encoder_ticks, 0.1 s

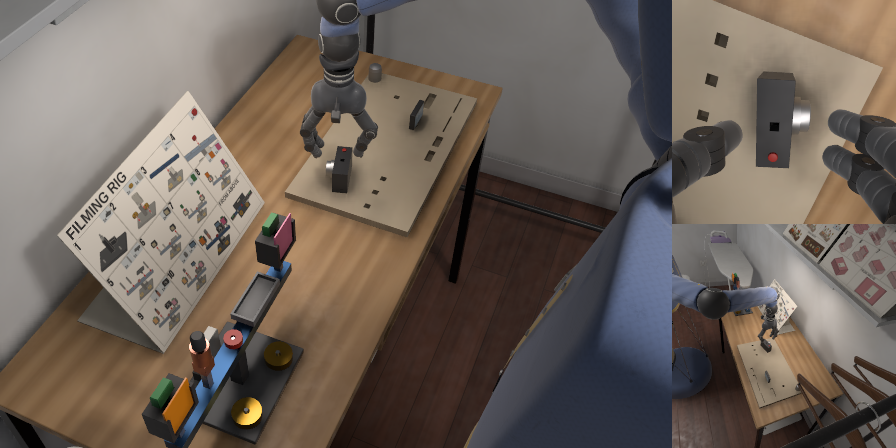R joints 105 46 -118 101 -71 6 113, 772 -330 118, 0 0 -100, 85 52 0, 65, tips 0 -44 177, 15 43 178, -15 43 178. Torso joints 714. Base. Camera 21 590 1156, 43 -52 -73, -77 -64 0
3245,2567,705,3200,1237,2122,3328,65,0,-44,177,15,43,178,-15,43,178,714,0,0,2048

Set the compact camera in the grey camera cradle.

3237,2566,704,3198,1242,2117,3328,65,0,-44,177,15,43,178,-15,43,178,714,0,0,2048
